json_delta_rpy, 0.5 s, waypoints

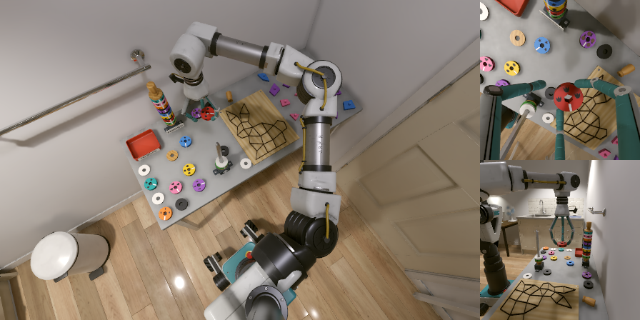R 618 -241 968, 0 0 -100, -5 -100 0, 60, tips 0 -35 199, 32 18 199, -32 18 199. Camera 162 -44 1722, 27 -23 -93, -64 -77 0

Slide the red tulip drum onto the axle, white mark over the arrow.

{"arm": {"position": {"x": -98.5, "y": 40.5, "z": 90.4}, "rotation": {"roll": -0.1, "pitch": 0.3, "yaw": -38.4}, "grip": 0.26, "thumb": {"thumb_x": 0.0, "thumb_y": -0.2, "thumb_z": 0.0}, "index": {"index_x": -4.5, "index_y": -1.3, "index_z": 0.0}, "middle": {"middle_x": 4.6, "middle_y": -1.3, "middle_z": 0.1}}}
